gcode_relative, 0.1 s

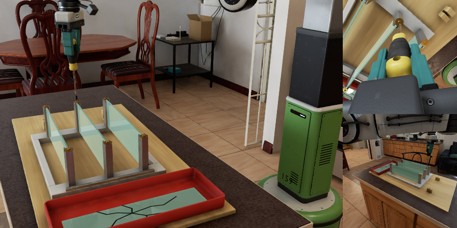R 872 -118 310, 1 -1 -100, -64 -76 1, 31. Base. Camera 1110 1123 551, -40 -85 -35, -90 43 1

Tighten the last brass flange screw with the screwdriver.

G91 G1 X0.0 Y0.0 Z0.0 A0.0 B0.0 C12.1 S21.8
